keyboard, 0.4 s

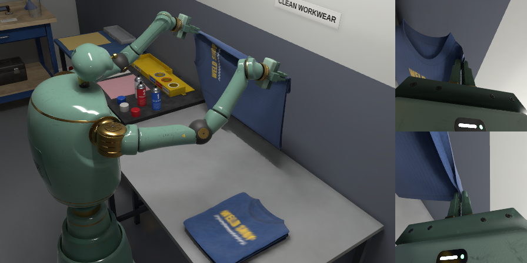R 361 686 1464, 78 37 51, 31 -93 20, 5. L 14 684 1987, 77 37 51, 31 -93 21, 5. Base. Camera 1194, 1 55 84, 100 -3 0

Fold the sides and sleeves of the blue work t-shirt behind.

R> a33 f24 s21 k3 j5 x5 L> a32 f23 s22 k3 j5 z2
